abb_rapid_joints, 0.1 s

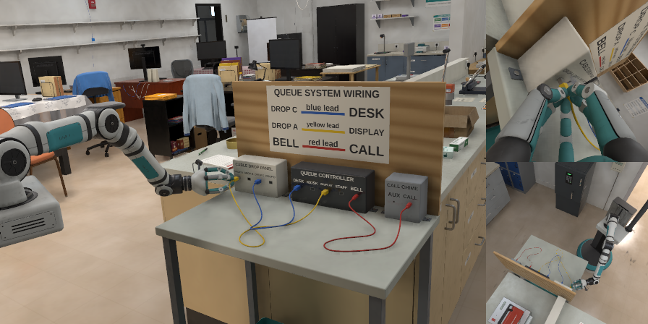R joints -29 80 62 65 -70 57, 834 181 920, 87 -50 -2, -50 -87 0, 7, tips 0 -10 145, 12 -4 146, 9 8 146, -9 8 146, -12 -4 147. Torso joints 736. Base. Camera -31 -1249 1467, 52 81 -28, 82 -56 -7
MoveAbsJ [-28.7,80.3,62.1,64.6,-70.5,56.6], vmax, fine, tool0;
g_MoveTo 6.8;
Set_thumb [0.0,-9.6,145.1];
Set_index [12.4,-4.2,145.9];
Set_middle [9.4,8.3,145.8];
Set_ring [-8.9,8.0,146.1];
Set_little [-11.7,-4.2,146.7];
Set_torso [735.9];
Set_base [0.0,0.0,0.0];

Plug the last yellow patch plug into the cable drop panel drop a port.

MoveAbsJ [-28.7,81.2,60.1,65.0,-70.0,55.5], vmax, fine, tool0;
g_MoveTo 0.0;
Set_thumb [0.0,-4.6,142.1];
Set_index [2.4,-1.0,140.4];
Set_middle [1.2,1.0,140.1];
Set_ring [-0.2,0.1,139.4];
Set_little [0.5,0.6,139.0];
